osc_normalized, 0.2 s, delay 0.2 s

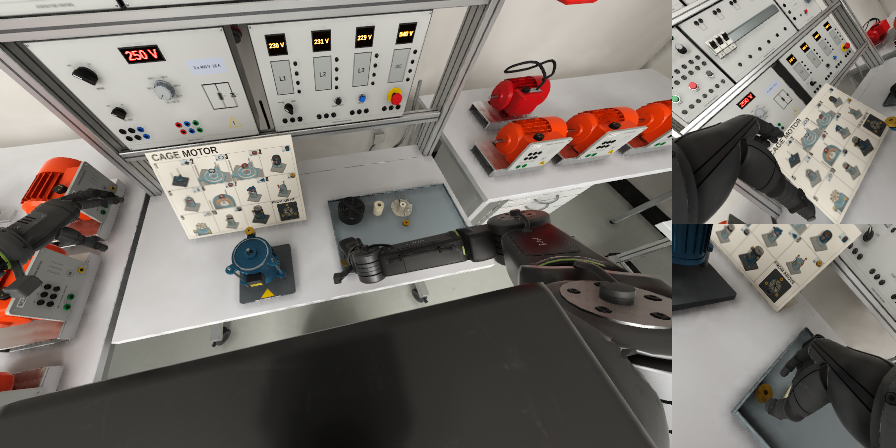R 369 -99 54, 0 0 -100, 99 15 0, 21, tips 13 16 105, 13 63 105, 5 37 62, -8 34 56, -17 33 50. L 429 382 337, 38 -18 -91, -82 38 -42, 81, tips 13 10 103, 18 -89 104, 3 -90 105, -11 -90 102, -24 -88 86. Base. Camera 118 -13 720, 49 -10 -86, -20 -98 0

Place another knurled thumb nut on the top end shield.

[0.000, -0.001, -0.045, 0.000, 0.000, 0.000, 0.48, 0.000, 0.000, 0.000, 0.000, 0.000, 0.000, 0.000, 0.000, 0.000, 0.000, 0.000, 0.000, 0.000, 0.000, 0.000, 0.000, 0.000, 0.000, 0.000, 0.000, 0.000, -1.00, 0.000, 0.000, 0.000, 0.000, 0.000, 0.000, 0.000, 0.000, 0.000, 0.000, 0.000, 0.000, 0.000, 0.000, 0.000, 0.000, 0.000, 0.000]
